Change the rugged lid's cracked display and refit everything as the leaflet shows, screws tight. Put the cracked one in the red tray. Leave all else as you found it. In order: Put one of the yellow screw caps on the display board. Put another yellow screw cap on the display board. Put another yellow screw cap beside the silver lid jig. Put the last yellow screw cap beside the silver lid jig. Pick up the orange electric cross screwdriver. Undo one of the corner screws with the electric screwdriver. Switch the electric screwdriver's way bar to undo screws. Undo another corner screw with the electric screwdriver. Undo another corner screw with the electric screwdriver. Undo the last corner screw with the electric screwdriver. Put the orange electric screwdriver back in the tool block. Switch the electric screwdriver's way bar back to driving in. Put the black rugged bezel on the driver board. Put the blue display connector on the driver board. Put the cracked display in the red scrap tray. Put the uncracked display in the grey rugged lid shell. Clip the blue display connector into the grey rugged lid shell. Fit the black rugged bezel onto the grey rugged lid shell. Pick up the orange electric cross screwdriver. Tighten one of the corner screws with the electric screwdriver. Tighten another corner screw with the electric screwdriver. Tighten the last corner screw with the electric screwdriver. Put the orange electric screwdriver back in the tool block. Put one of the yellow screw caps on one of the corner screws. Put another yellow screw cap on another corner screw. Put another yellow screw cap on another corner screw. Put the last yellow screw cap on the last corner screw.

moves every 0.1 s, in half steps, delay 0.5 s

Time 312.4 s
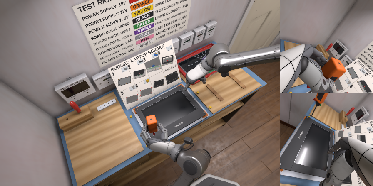C558 R555690375513599506402514482071t509490633i516607636m506547580r489543572e652611349 L496673311481534592598500520035t514477634i523426635m507425635r489425631e508726223

Lt501455482
Lt501455482
L501498498502500501500t501455482
L501498498504500502500t501455482
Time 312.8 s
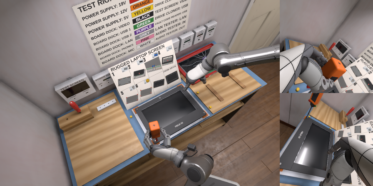C558 R555690375513599506402514482071t509490633i516607636m506547580r489543572e652611349 L497678310481534592598500520036t514477634i523426635m507425635r489425631e514729218

L501498498503500504500t501455481i500524492
L501498498503498504500t501455481
Lt501455482r500506498
L501498498502500501500t501455482
Lt501455482
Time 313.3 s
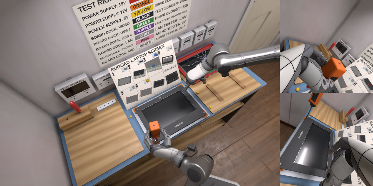C558 R555690375513599506402514482071t509490633i516607636m506547580r489543572e652611349 L497678310481533592598500520036t514477634i523426635m507425635r489425631e514729217

Lt501455482
Lt501455482
Lt501455482r499506499
L499498497t501455482
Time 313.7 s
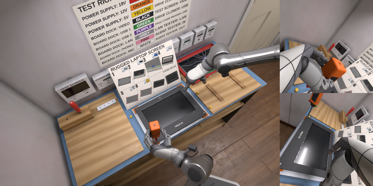C558 R556690375513599506402514482071t509490633i516607636m506547580r489543572e652611349 L497678310480532593598502521035t514477634i525426635m507425635r489425631e514729217

Lt501455482
Lt501455482
Lt501455482
Lt501455482
Lt501455482
L501498498502500501500t501455482
L500498496504500500500t501455481
Lt501455481
L501498494504500500500t501455481
L502498496504500500500t501455482
L502498496t501455482
Lt501455481
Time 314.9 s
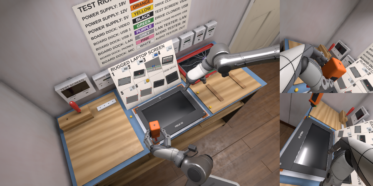C558 R555690375513599506402514482071t509490633i516607636m506547580r489543572e652611349 L497678310480531593598501521035t514477634i525426635m507425635r489425631e514729217

Lt501455481
Lt501455481
L502498501t501455481r500507498
L503498504t501455481
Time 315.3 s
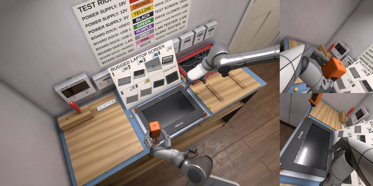C558 R555690375513599506402514482071t509490633i516607636m506547580r489543572e652611349 L497678309480529594598500521035t514477634i526426635m507425635r489424631e514730215

L503500504t501455481
L502504501t501455481r500506499
L501506498t501455481
L501508498t501455481m498512497
L498508499t501455482
L497508501t501456482
